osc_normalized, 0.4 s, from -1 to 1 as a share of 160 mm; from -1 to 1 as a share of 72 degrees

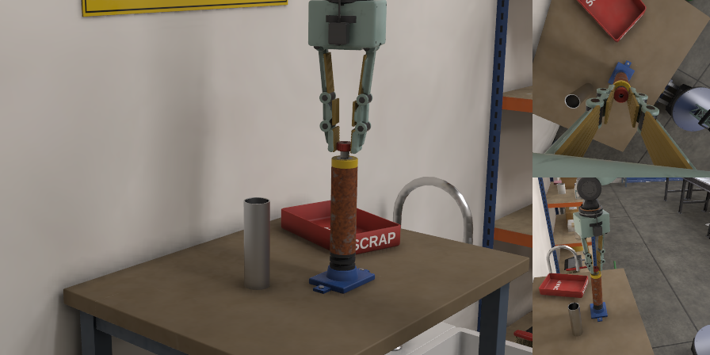R 885 -2 270, 0 0 -100, -93 -36 0, 28. Camera -50 1234 577, 65 -72 -24, -74 -67 0

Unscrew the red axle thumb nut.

[0.000, 0.000, 0.000, 0.001, 0.000, 0.483, 1.00]
